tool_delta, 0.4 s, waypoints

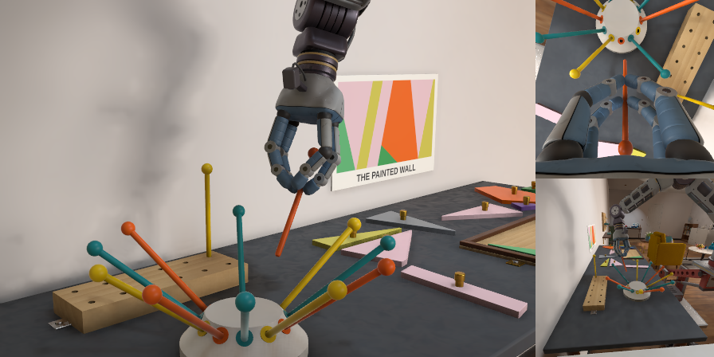R 41 155 812, -17 93 -32, -91 -2 42, 0, tips 18 -6 146, 18 7 146, -18 10 146, -18 -10 146. Base. Camera 326, 0 18 98, 100 0 0

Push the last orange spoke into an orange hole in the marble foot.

R516492531500509505500t500503499i500497498m500495498r500505498
